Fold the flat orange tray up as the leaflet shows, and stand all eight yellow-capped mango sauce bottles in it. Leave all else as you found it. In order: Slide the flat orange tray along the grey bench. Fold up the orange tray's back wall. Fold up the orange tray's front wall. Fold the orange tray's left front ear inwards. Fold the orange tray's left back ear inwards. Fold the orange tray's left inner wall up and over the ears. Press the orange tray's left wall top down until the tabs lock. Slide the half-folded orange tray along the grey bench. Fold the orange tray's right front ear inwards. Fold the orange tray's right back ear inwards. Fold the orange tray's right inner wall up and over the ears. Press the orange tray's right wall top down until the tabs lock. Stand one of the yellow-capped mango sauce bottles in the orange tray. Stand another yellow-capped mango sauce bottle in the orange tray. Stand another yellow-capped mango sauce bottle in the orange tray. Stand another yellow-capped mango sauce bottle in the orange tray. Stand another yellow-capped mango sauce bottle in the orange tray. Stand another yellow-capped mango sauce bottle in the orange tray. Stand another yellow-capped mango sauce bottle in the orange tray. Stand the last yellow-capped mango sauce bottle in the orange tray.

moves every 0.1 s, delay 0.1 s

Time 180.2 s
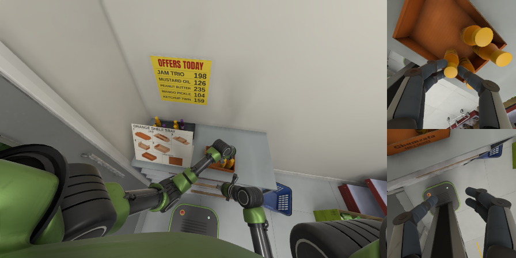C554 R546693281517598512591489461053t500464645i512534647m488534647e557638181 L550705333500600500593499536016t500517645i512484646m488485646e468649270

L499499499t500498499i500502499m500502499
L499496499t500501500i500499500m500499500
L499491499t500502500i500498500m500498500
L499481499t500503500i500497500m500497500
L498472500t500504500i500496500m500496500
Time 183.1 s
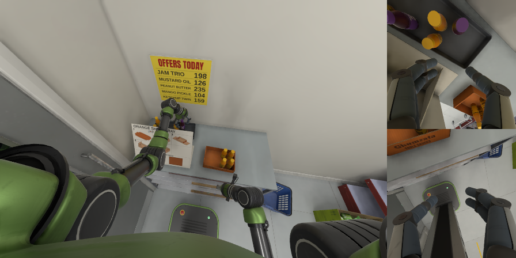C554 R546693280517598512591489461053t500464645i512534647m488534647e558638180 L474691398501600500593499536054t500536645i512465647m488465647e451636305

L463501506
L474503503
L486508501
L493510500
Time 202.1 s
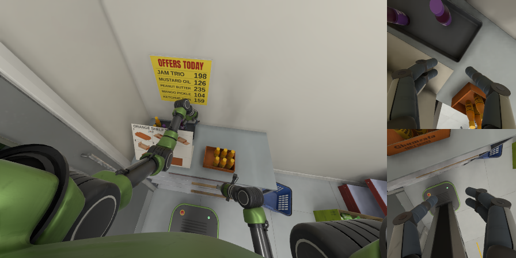C555 R546693280517598512591489461053t500464645i512534647m488534647e557638180 L488692395489599501595510528053t500536645i512465647m488466647e459635305

L434499506500502502500
L433499506500502502500
L433499506500502502500
L433500505500502502500
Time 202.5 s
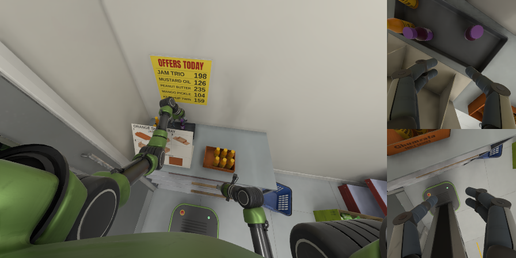C554 R546693280517598512591489461053t500464645i512534647m488534647e558638180 L465691398487599502596512526053t500536645i512465647m488466647e450636305

L434499505500503502500
L434499505500503502500
L435499506500503502500
L438499505500502502500
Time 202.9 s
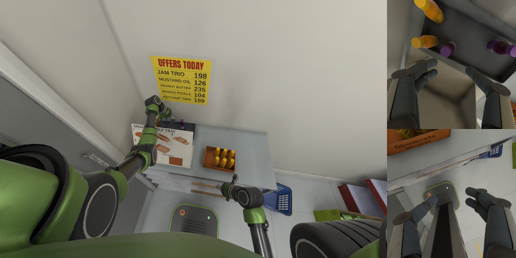C555 R546693280517598512591489461053t500464645i512534647m488534647e558638180 L441692400485599503597514522053t500536645i512465647m488466647e441634308

L445499505500502502500
L457500504
L469502502
L483507500500501501500
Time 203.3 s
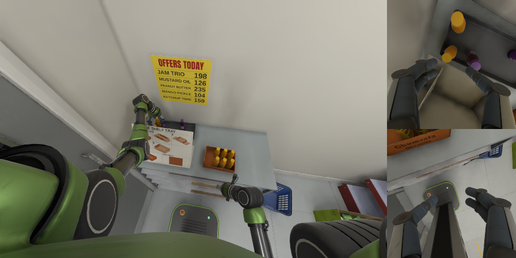C555 R546693280517598512591489461053t500464645i512534647m488534647e558638180 L423692402484599503597515520053t500536645i512465647m488466647e433630311

L492511499
L498509499
hold
hold
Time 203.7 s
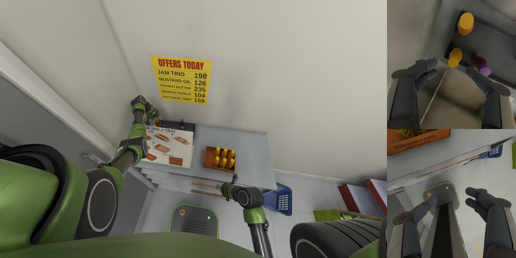C555 R546693280517598512591489461053t500464645i512534647m488534647e558638180 L420695402483599503597516520053t500536645i512465647m488466647e431628313

hold
L501504500t500496500i500504500m500504500
L501510501t500495500i500505500m500505500
L501516502i500505500m500505500
L500519501t500495500i500505500m500505500
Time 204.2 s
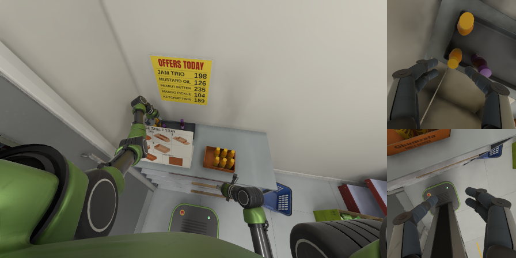C554 R546693280517598512591489461053t500464645i512534647m488534647e558638180 L420697402483599503597516520048t500533645i512468647m488468647e431628313

L500518500t500495500i500505500m500505500
L500515499t500495500i500505500m500505500
L500509498t500495500i500505500m500505500
Lt500495500i500505500m500505500
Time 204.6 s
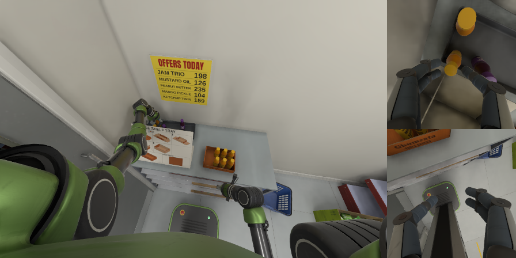C555 R546693280517598512591489461053t500464645i512534647m488534647e558638180 L420704403483599502597516520037t500528645i512473647m488474647e431626315

Lt500495500i500505500m500505500
Lt500495500i500505500m500505500
L501499499t500495500i500505500m500505500
Lt500495500i500505500m500505500
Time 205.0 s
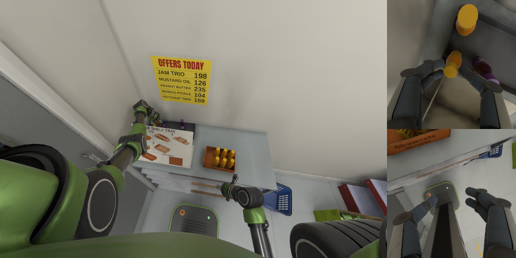C555 R546693280517598512591489461053t500464645i512534647m488534647e558638180 L420705403483599503597516520026t500522645i512479647m488479647e430625316

Lt500495500i500505500m500505500
Lt500501500i500505500m500505500
Lt500498499i500502499m500502499
Lt500494498i500505498m500504498
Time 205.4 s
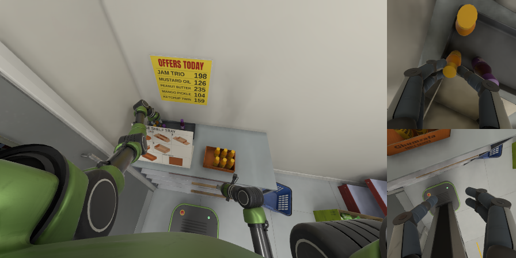C555 R546693280517598512591489461053t500464645i512534647m488534647e558638180 L420705403483599503597516520019t500519646i512483647m488483647e430625316

Lt500488496i500506497m500506497
Li500507497m500507497
Lt500489496i500508497m500508497
hold
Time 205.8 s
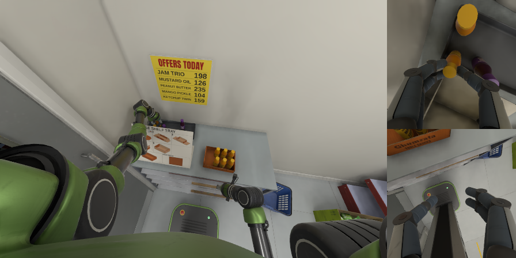C555 R546693280517598512591489461053t500464645i512534647m488534647e558638180 L420705403483599503597516520016t500517645i512484646m488484646e431625316

hold
L500491499
L500482499
L500467499
L501456498
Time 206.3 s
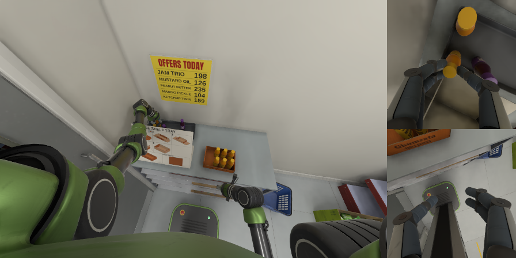C555 R546693280517598512591489461053t500464645i512534647m488534647e558638180 L420702403483599503597516520016t500517645i512484646m488484646e431626315

L501446498
L502442498
L507445497500499500500
L513451495
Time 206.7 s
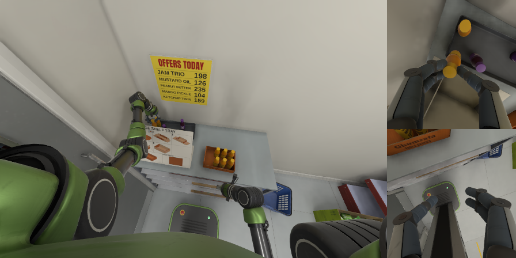C555 R546693280517598512591489461053t500464645i512534647m488534647e558638180 L420686402483599503597516520016t500517645i512484646m488484646e431628313

L524460492500498500500
L533468489500497500500
L546476486499496500500
L554482484499495500500
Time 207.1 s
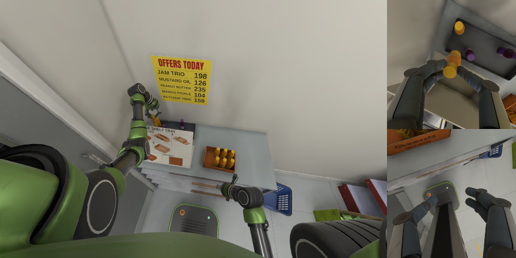C555 R546693280517598512591489461053t500464645i512534647m488534647e558638180 L427671401483599503596516522016t500517645i512484646m488484646e434630311

L560485483500495500500
L561487482500495500500
L561487482500495500500
L561487482500494500500
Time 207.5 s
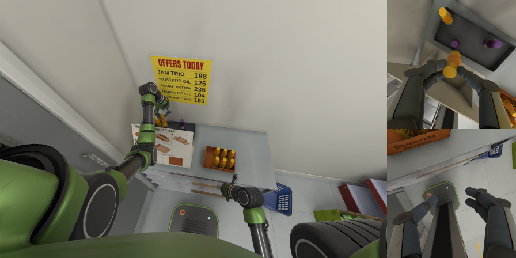C555 R546693280517598512591489461053t500464645i512534647m488534647e558638180 L446665395483599502595516527016t500517645i512484646m488484646e443634307

L561486482500494500500
L561487482500495500500
L561487482500495500500
L561487482500495500500
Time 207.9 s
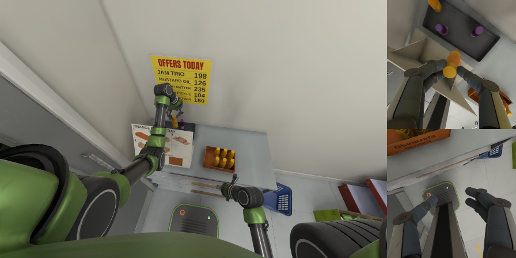C555 R546693280517598512591489461053t500464645i512534647m488534647e558638180 L468661390482598501593516534016t500517645i512484646m488484646e452637304

L561489480500495500500
L560493478500495499500
L558499475500495499500
L556505472500495499500
